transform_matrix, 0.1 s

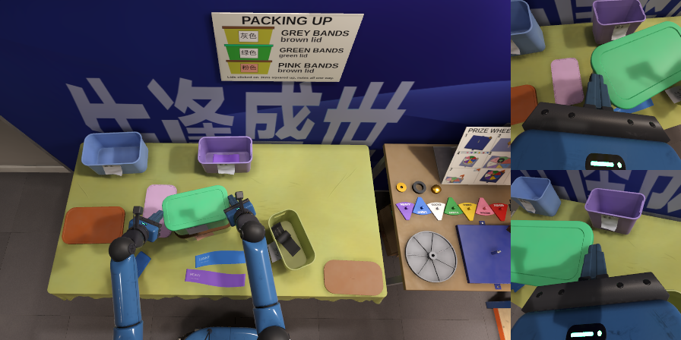R 704 -34 1048, 67 36 -65, 48 -88 0, 0. L 640 222 1051, 66 -23 -71, -34 -94 -1, 0. Base. Camera 332 -127 2247, 38 1 -93, 2 -100 0
right matrix: 0.567 0.476 0.673 0.704 0.310 -0.879 0.362 -0.034 0.764 0.003 -0.646 1.048; gripper: 0.000
left matrix: 0.667 -0.337 0.664 0.640 -0.243 -0.941 -0.234 0.222 0.704 -0.005 -0.710 1.051; gripper: 0.000
base: 0.000 0.000 0.000

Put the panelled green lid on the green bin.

right matrix: 0.572 0.485 0.661 0.705 0.315 -0.875 0.369 -0.039 0.757 -0.003 -0.653 1.060
left matrix: 0.676 -0.342 0.653 0.638 -0.245 -0.940 -0.238 0.228 0.695 0.001 -0.719 1.059
